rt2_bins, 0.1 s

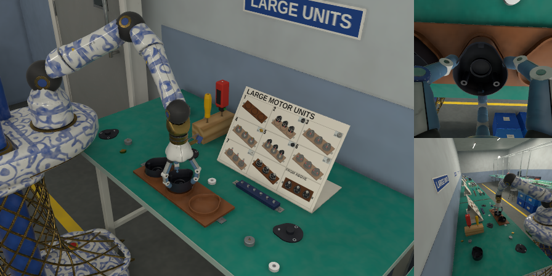R 278 -431 55, 1 1 -100, -47 -88 -1, 78, tips 0 -51 146, 38 21 146, -40 22 146. Base. Camera -415 -1290 871, 59 62 -51, 73 -69 1

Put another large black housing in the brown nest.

0 128 128 126 128 128 128 142 128 128 128 128 128 128 128 128 128 128 128 128
